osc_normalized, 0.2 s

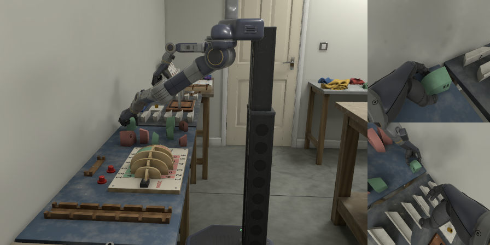R 414 -456 202, -24 -9 -97, 91 34 -26, 61, tips 15 9 125, 23 84 125, 6 85 125, -10 40 66, -21 39 60. L 575 -243 21, -6 -49 -87, -99 11 1, 55, tips 15 -12 124, 24 -82 125, 6 -82 125, -10 -40 66, -21 -39 60. Base. Camera 111 1568 553, 8 -96 -27, -100 -9 -1

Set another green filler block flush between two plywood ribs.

[0.000, 0.000, 0.000, 0.000, 0.000, 0.000, -0.27, 0.000, 0.000, 0.000, 0.000, 0.000, 0.000, 0.000, 0.000, 0.000, 0.000, 0.000, 0.000, 0.000, 0.000, 0.000, -0.004, 0.004, -0.002, 0.000, 0.000, 0.000, 0.02, -0.001, -0.029, 0.000, 0.001, 0.026, 0.001, 0.000, 0.030, 0.001, 0.000, 0.000, 0.000, 0.000, 0.000, 0.000, 0.000, 0.000, 0.000]
